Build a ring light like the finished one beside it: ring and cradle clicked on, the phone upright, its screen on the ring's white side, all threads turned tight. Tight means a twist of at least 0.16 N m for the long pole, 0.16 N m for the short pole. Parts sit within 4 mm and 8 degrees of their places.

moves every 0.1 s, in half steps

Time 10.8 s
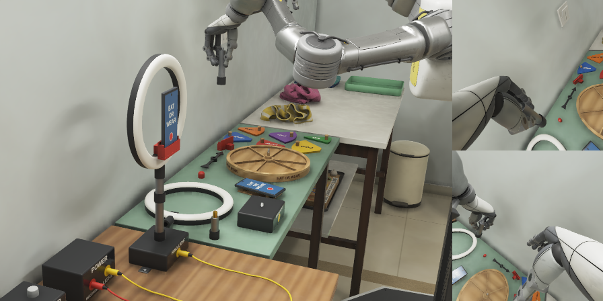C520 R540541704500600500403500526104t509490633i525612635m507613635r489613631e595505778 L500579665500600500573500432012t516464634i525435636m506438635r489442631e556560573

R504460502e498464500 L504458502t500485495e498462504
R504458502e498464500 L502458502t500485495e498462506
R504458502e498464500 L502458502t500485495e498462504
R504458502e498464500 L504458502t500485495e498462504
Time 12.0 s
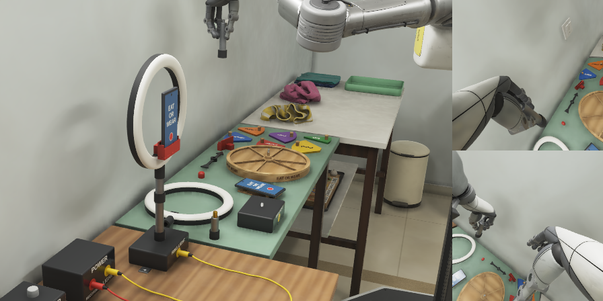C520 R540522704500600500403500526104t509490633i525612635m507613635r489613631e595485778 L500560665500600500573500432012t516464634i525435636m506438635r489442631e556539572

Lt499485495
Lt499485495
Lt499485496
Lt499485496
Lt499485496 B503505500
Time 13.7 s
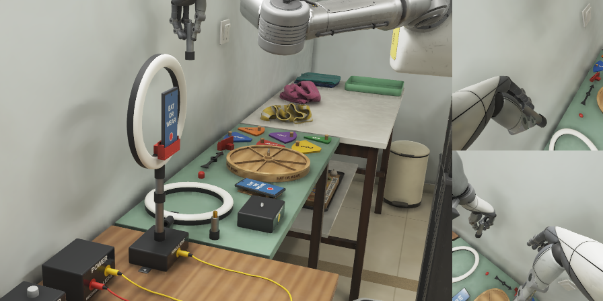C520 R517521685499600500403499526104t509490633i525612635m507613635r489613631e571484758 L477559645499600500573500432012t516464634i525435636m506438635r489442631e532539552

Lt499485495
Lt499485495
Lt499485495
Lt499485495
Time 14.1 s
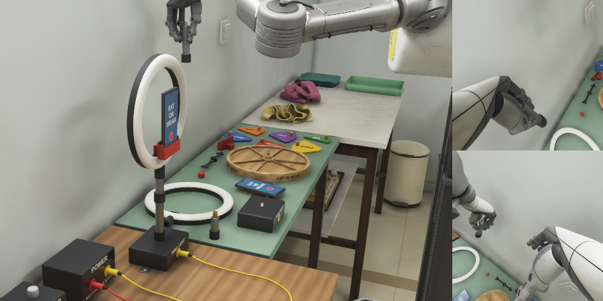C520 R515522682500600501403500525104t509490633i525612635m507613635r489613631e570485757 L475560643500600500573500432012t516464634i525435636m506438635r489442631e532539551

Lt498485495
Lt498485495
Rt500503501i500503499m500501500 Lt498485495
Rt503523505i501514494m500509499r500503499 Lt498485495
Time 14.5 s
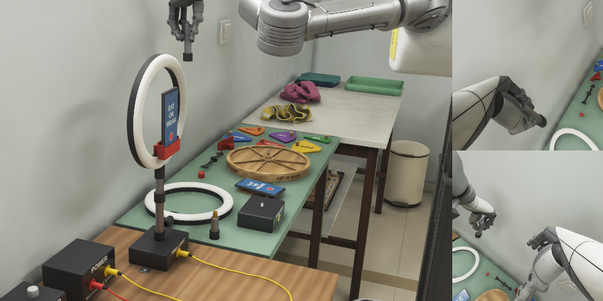C520 R516522683500600500403500526104t509491633i525613635m507613635r489613631e570485757 L476560644500600500573500432012t516464634i525435636m506438635r489442631e532539551

Rt510562501i503529483m499524495r498515495 Lt498486495
Rt517591482i503535475m499540485r495528487 Lt498486495
Rt517583468i503530474m498535482r494534479 Lt498485496
Rt512555466i502516485m499525482r495521486 Lt498485496
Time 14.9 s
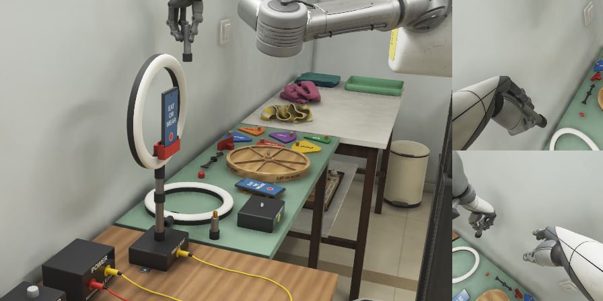C520 R516522683500600500403500525055t524579622i528649612m505653622r484642618e570484757 L476560643500600500573500432012t516464634i525436636m506438635r489442631e532539551

Rm499512489r497511491 Lt498485496
Ri500501498m500506494r498507493 Lt498485495
Lt498485495
R506512496500496500500 L508506498t498485495
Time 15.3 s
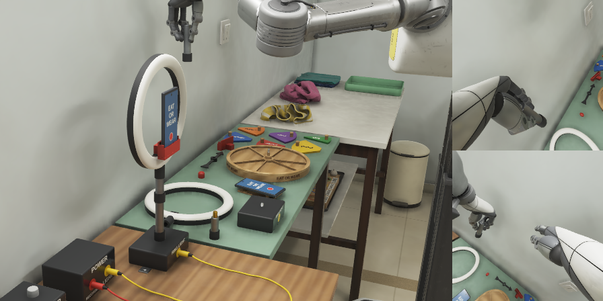C520 R515522683500600500403500525040t530604601i529655605m505665611r481656606e570484757 L476560643500600500573500432012t516464634i525436636m506438635r489442631e532539551

R512536490500490500500r500501499 L518518490t498486495
R519564480498482502500 L530534483t498486495
R521584473498474502500i500500501 L539546477500502500500t498486496
R523596469498470502500 L545554475t498485496
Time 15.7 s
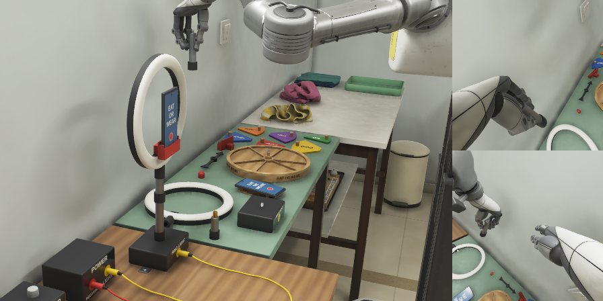C520 R518534679499600500401499514040t530605601i529656604m505665611r481657605e568491759 L481567640499600500573500431012t516464634i525436636m506438635r489442631e536543546

R525602469498470500500 L545558473t498485496
R525602469496470500500 L545558473t498485496
R525600471496470502500 L545556475t498485495
R525602471496470502500 L547556475500502498500t498485495
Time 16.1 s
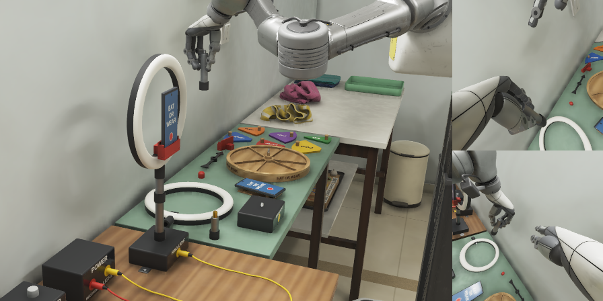C520 R522555672499600498400498492040t530605601i529655605m505665611r481657605e565504761 L489579634499600500572501431012t516464635i525436636m506438635r489442631e544549538

R525602471498470502500 L545558475t498485495
R523602469498470502500 L545558473t498486495
R523600469498470502500 L545558473t498486495
R523602469498470502500 L545556473500502500500t498486496
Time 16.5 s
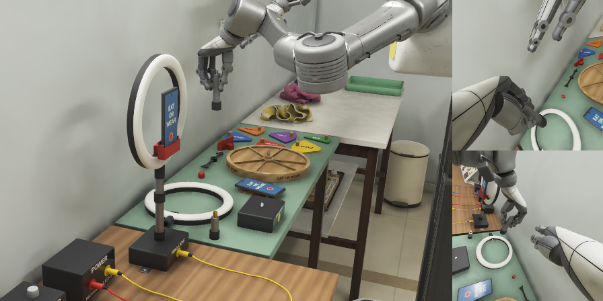C520 R526577665498600497405497470039t530605601i529655605m505665611r481657605e563519761 L498591628500600500572500430012t516465634i525436636m506438635r489442631e552554530

R523600471496470504500 L545556473t498486496
R523600471496470504500 L545556475t498486496
R523602471498472502500 L545558475t498485496
R523602471498472502500 L545558475498502500500t498485496
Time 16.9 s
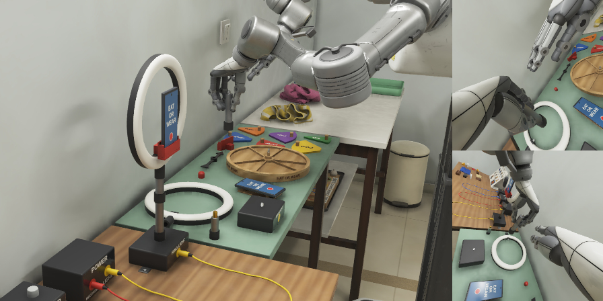C520 R531598658497600495414495450039t530605601i529655605m505665611r481657605e562533759 L507604623500600501571500430012t516465634i525436636m506438635r489442631e562559524

R523602471498470504500 L543558473t498485496
R521602471498470504500 L543556473t498485495
R521600471498470504500 L545556473t497485495
R523600471498470504500 L545556475500502500500t497486495
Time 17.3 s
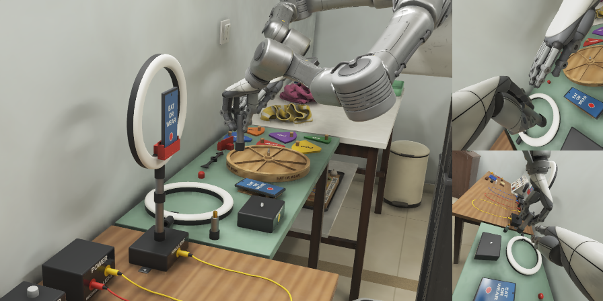C520 R535620651497600494427493432039t530605601i529655605m505665611r481657605e562547755 L515616617500600500571500429012t516464635i525436636m506438635r489442631e572564519

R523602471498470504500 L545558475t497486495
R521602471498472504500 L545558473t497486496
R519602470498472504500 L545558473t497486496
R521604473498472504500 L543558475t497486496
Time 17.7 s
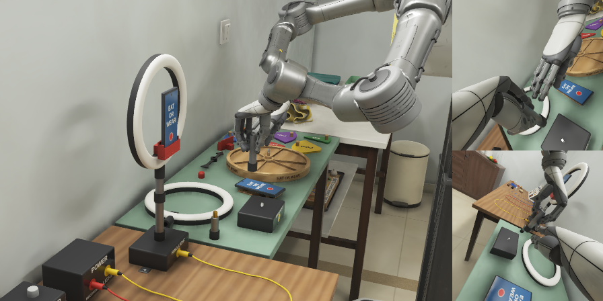C520 R539641644496600492443491418039t530605601i529655605m505665611r481657605e562557748 L524628611500600500570500429012t516465634i525436636m506438635r489442631e583568515

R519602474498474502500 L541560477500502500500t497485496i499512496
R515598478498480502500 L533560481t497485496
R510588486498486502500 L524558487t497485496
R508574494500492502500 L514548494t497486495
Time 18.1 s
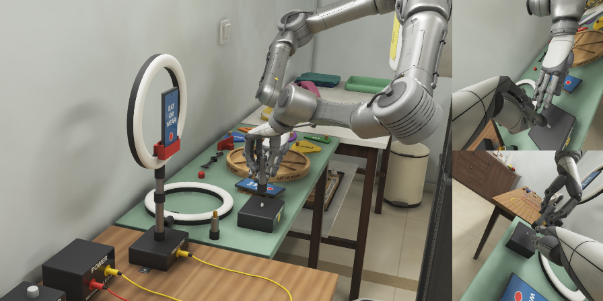C520 R542662639496599491457490410039t530605601i529655605m505665611r481657605e561565737 L531641607500600500569500428011t516464635i526436636m506438635r489442631e592573514

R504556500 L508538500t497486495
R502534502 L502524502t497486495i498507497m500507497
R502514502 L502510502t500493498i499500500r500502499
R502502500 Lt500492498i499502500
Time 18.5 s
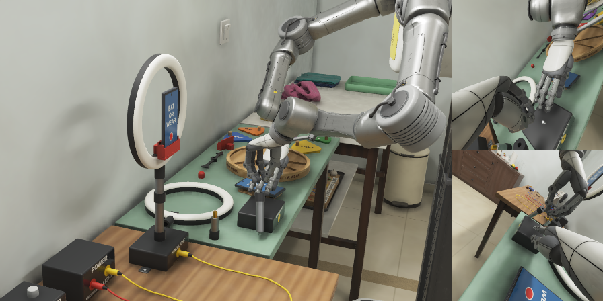C520 R542671639496599491458490410039t530605601i529655605m505665611r481657605e562569734 L531647607500600500569500428000t518455632i524444633m506440634r489442631e594576516

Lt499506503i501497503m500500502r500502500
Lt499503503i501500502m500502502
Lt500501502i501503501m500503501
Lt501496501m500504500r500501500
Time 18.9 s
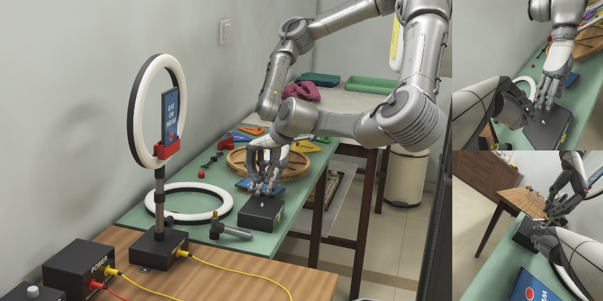C520 R542671639496599491458490410039t530605601i529655605m505665611r481657605e562569734 L531647606500600500569500428000t517458635i525443636m506443635r489444631e594576516

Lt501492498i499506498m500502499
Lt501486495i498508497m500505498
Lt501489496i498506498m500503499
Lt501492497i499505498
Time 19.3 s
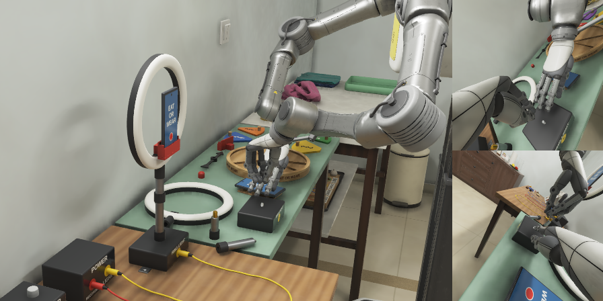C520 R542671639496599491458490410039t530605601i529655605m505665611r481657605e562569734 L531647606500600500569500428000t518454634i525444636m507446635r489445631e594576516

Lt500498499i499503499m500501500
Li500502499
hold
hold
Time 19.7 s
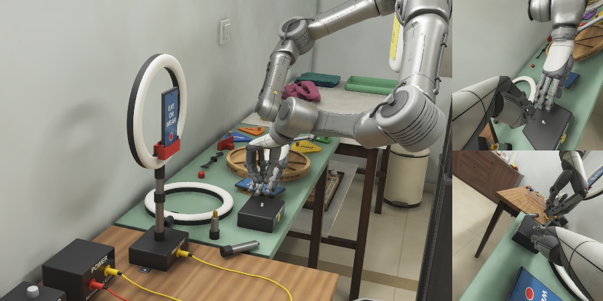C520 R542671639496599491458490410039t530605601i529655605m505665611r481657605e562569734 L531647606500600500569500428000t518455634i526444636m507446635r489445631e594576516

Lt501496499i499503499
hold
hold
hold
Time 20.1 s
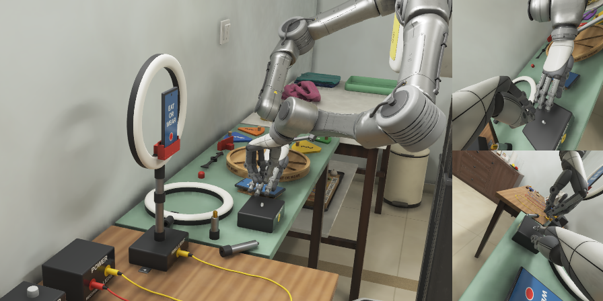C520 R542671639496599491458490410039t530605601i529655605m505665611r481657605e562569734 L531647606500600500569500428000t518455634i525444636m507446635r489445631e594576516

hold
hold
Lt501497499
hold
hold
Lt501496499
hold
hold
Li499502499
Lt501497499
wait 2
Lt501496498i500503499
hold
Lt501496499
L500504486496502506500t500498500i499500500m500498500r500497501
L499510462492506512500t498508501i500492501m500489501r500489501
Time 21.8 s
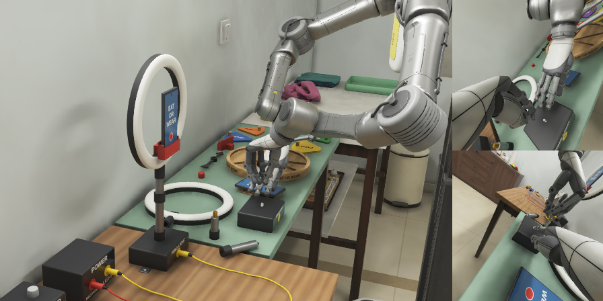C520 R542671639496599491458490410039t530605601i529655605m505665611r481657605e562569734 L531648604498600498569500427000t518455634i525443636m507445635r489443632e595576515

L500516438485510520500t497516500i499487500m500483500r500485500
L498522420481514526500t497517500i500482500m500484500r500489499
L496526410479514529500i500488499m500490499r500490500
L494526408477514529500m500495500
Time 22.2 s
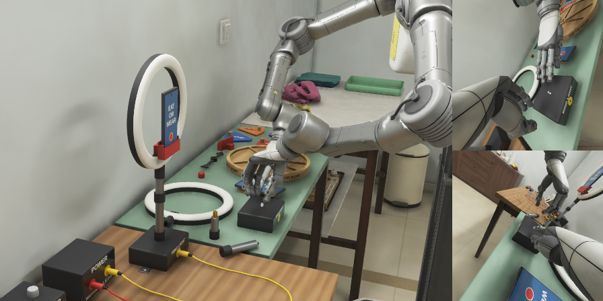C520 R542671639496599491458490410039t530605601i529655605m505665611r481657605e562569734 L529653587479597487561502421030t515472634i525426635m507427635r489427631e604572511

L494528416477514527500r500496500
L494532426479512523500
L498532440483508520500
L499528454486506516500
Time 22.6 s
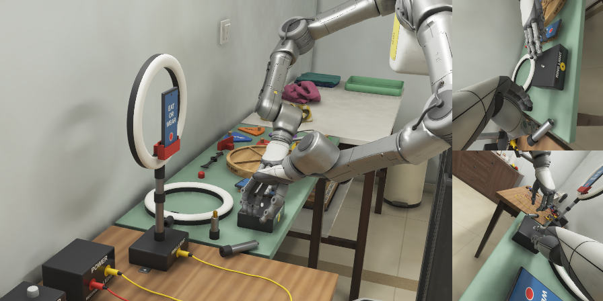C520 R542671639496599491458490410039t530605601i529655605m505665611r481657605e562569734 L527659572463590477555501416032t515473634i525426635m507425635r489425631e614573510

L501516474492504510500
L500504490
hold
L502498502
hold
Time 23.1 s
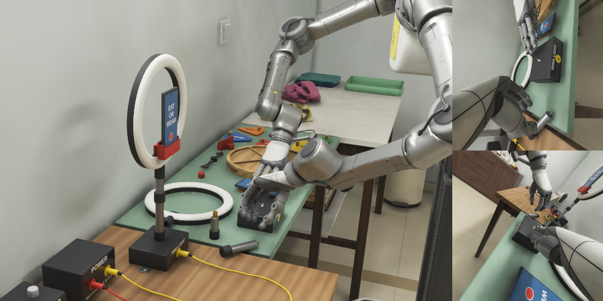C520 R542671639496599491458490410039t530605601i529655605m505665611r481657605e562569734 L526661569460588475553500415032t515473634i525426635m507425635r489425631e618575511

L498506498
L490516494
L482528490
L478538487
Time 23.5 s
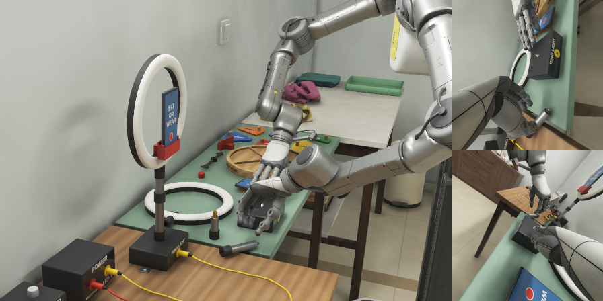C520 R542671639496599491458490410039t530605601i529655605m505665611r481657605e562569734 L523665567460588475553500415032t515473634i525426635m507425635r489425631e617577512

L480542487
L484538490
L488530492
L490522494
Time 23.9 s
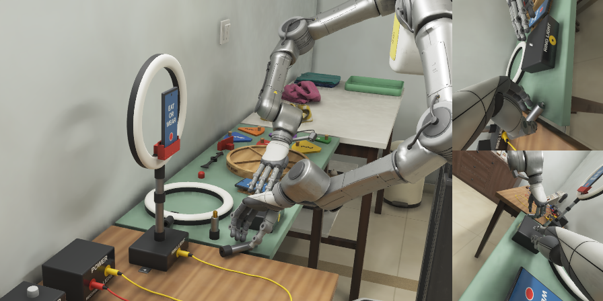C520 R542671639496599491458490410039t530605601i529655605m505665611r481657605e562569734 L520673565460588475553500415032t515473634i525426635m507425635r489425631e615583515

L496512496
L500504500
hold
Lt500498500m500501500r500501500
Lt501494500i500503500m500504500r500504500
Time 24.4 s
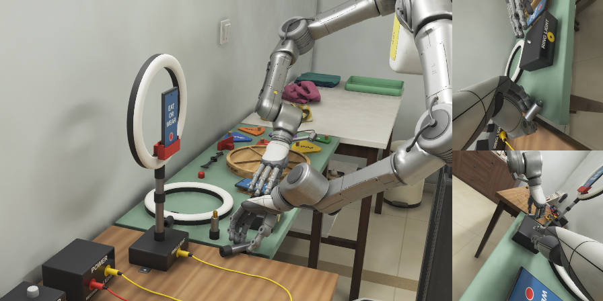C520 R542671639496599491458490410039t530605601i529655605m505665611r481657605e562569734 L519674565460588475553500415031t515473634i525426635m507425635r489425631e615584517

Lt501494500i500504500m500505500r500505500
Lt501495500m500505500r500505500
Lt501495500i500504500m500505500r500505500
Lt501496500i500504500m500505500r500505500
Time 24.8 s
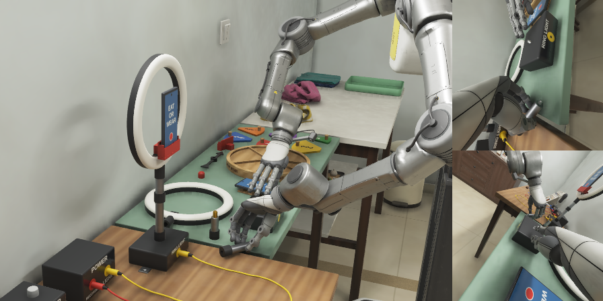C520 R542671639496599491458490410039t530605601i529655605m505665611r481657605e562569734 L519674565460588475553500415019t516466635i525430635m507432635r489431631e615584516

Lt501495500i500504500m500505500r500505500
Lt500498499i499500500m500501499r500504500
Lt501490497i499503499m500502499
Lt502482494i499508498m500504498
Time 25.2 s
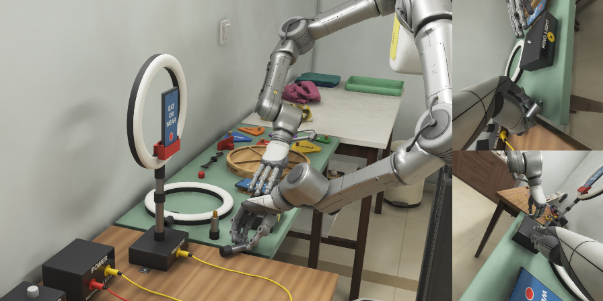C520 R542671639496599491458490410039t530605601i529655605m505665611r481657605e562569734 L519674565460588475553500415016t516464634i525431635m507433635r489437631e614584516

Lt502479492i499511496m499506497
Lt502481493i499512496m499507497
Lt501481493m499508497r500501500
Lt501481493i498513496
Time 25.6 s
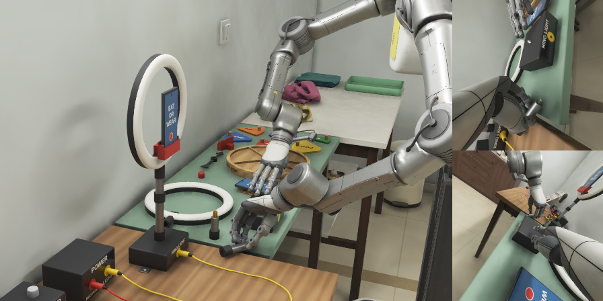C520 R542671639496599491458490410039t530605601i529655605m505665611r481657605e562569734 L519674565460588475553500415013t517462634i525432635m506434635r489437631e615584516

Lt501481493
Lt501481493
R502496500 L502478500t501481493
R504492500 L502452502t501481493m500506498
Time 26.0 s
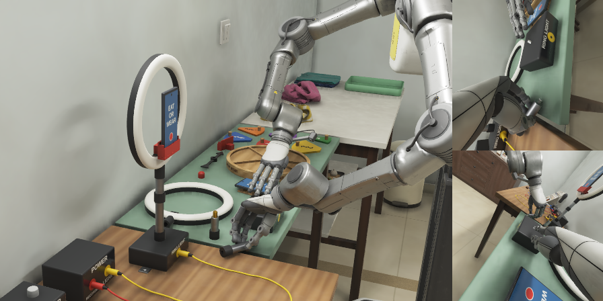C520 R542671639496599491458490410039t530605601i529655605m505665611r481657605e562569734 L519673564460588475553500415013t517462634i524432635m506434635r489438631e614583516

R504488500500502500500 L502428504506498498500t501481493
R506486502 L506414508514496496500t501481493
R506484502498502502500 L510424512522494493500t500481493
R506484502498502502500 L512450516530490491500t500481493
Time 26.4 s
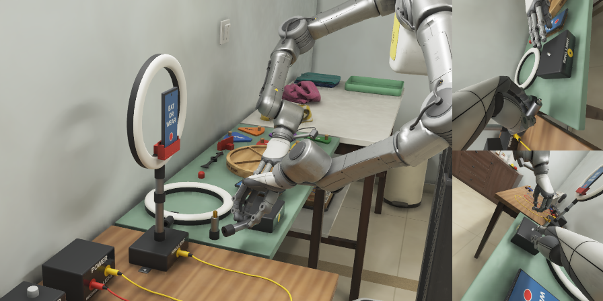C520 R543668639495599491457489410039t530605601i529655605m505665611r481657605e563569736 L520658566463591482556506417013t517462634i524432635m506434635r489438631e613571509

R506484500 L512474516532488491500t500481493
R504484498500502500500 L514484518534490491500t500481493
R504486498 L514486516534490491500t500481493
R504486500500502500500 L514486516534488489500t500481493
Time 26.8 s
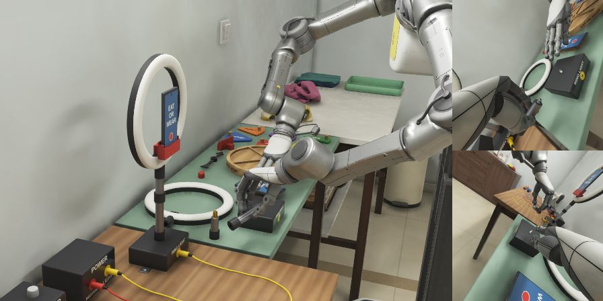C520 R543665639495599490456489411039t530605601i529655605m505665611r481657605e564569738 L523654570471596502563521425013t517462634i524432635m506434635r489438631e616569508

R504484502498504500500 L515486520532488487500t500481493
R506484502 L517484522532490485500t500481493
R506484500 L517482520530490485500t499481493
R504484500500502502500 L517482520530488483500t499481493
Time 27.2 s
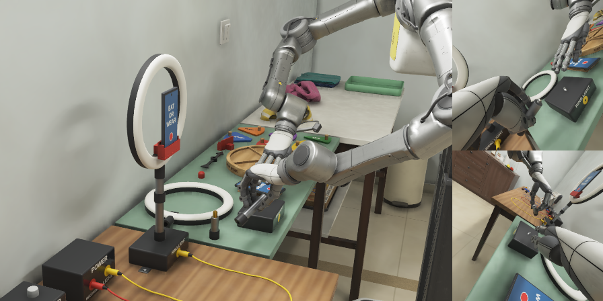C520 R544662639495599489454488412039t530605601i529655605m505665611r481657605e564569740 L526651575480595523571530437013t517462634i524432635m506434635r489438631e617568507

R504486498 L517482520530488483500t499481493
R506490500500502500500 L517480522530488483500t499481493
R506498500500502500500 L519480523531490481500t499481493
R506506500 L519482523529490481500t499482493
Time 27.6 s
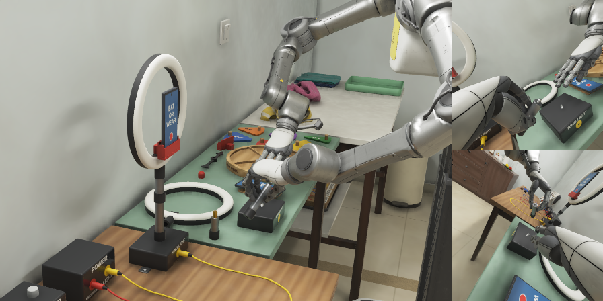C520 R544661638494599490453488413039t530605601i529655605m505665611r481657605e565570741 L530647580490590542580533450013t517462634i524432635m506434635r489438631e617566506

R504512500 L515482524529490479500t499482493
R502514502 L513484526529490479500t498482493
R502514502 L511484528529492479500t498481493i499512496
R502512502 L511484530527492479500t498481493
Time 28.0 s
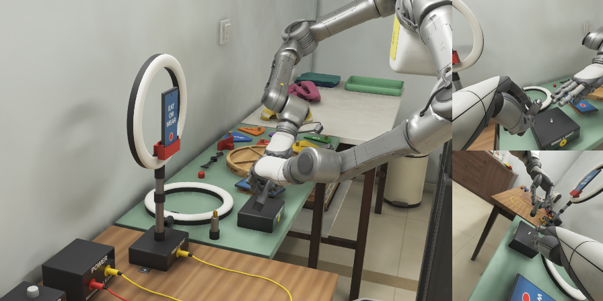C520 R544664638494599490453488413039t530605601i529655605m505665611r481657605e566572740 L532644586499580559588529463013t516462634i524432635m506435635r489438631e615564506

R502512500 L507484532527492477500t498481493
R504512500 L503488532527492475500t498481493
R504512502 L499490534527494475500t498481493
R502514502 L495492536525496475500t498482493
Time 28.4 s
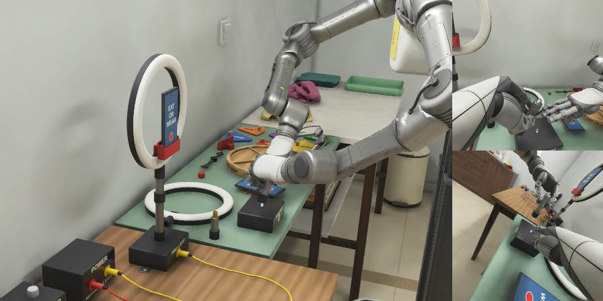C520 R544666638494599490453488413039t530605601i529655605m505665611r481657605e566574739 L533641593509567574594519472013t516462634i525432635m506434635r489438631e609563506

R502514502 L493494540525496473500t498482493
R502512502 L491498540525496473500t497482494
R502510502 L491506536523496477500t497482494
R502510500 L493518532519498478500t497482494
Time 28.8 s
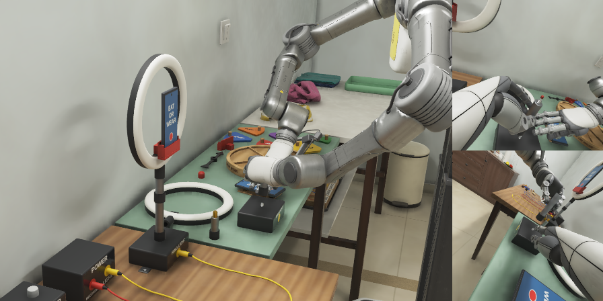C520 R544670638494599490453488413039t530605601i529655605m505665611r481657605e567575738 L531641602518550585597505477013t516462634i525432635m506435635r489438631e598564508

R504508500 L497530522512498486500t497481493
R502504500 L502536510t497481493
R502502500 L504528502t497481493
L504510502t497481493
